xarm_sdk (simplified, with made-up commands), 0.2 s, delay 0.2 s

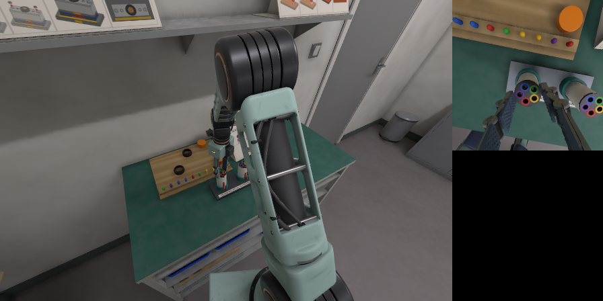R 501 116 138, 1 2 -100, 77 -64 -1, 47. Base. Camera 2 129 736, 72 -5 -69, -7 -100 0
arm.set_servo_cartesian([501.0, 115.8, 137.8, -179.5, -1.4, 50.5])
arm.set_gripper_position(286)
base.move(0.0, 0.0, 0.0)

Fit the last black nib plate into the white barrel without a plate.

arm.set_servo_cartesian([501.1, 115.7, 132.4, -179.5, -1.4, 50.5])
arm.set_gripper_position(252)
